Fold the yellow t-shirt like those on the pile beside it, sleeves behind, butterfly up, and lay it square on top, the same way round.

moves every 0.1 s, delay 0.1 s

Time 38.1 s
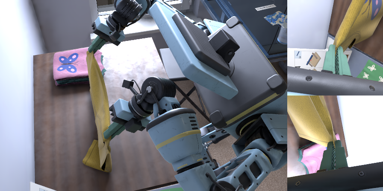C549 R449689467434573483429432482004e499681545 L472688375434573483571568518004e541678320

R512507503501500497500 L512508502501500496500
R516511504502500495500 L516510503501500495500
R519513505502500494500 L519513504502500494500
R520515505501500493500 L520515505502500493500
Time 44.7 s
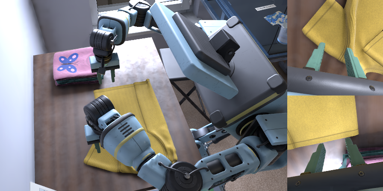C549 R459733470500600500403500476042e492695538 L465731390500600500597499524041e522690339

R486507496 L477509501
R490505498 L484507501
R495503499 L492504501500500500500
hold
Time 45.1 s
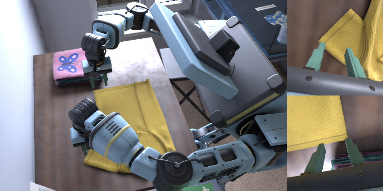C549 R452736468500600500403500476042e490696534 L454735390500600500597500524041e518692347

L500500500
hold
hold
R500501500 L500502500
R501504500 L501505499
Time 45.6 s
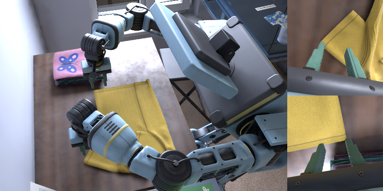C549 R452737468499600500403499476042e489696534 L453735390500600500597500524041e518693348

R501508499 L502508498
R501510499 L502511498
R501512499500499499500 L502513498
R501514499 L501514498
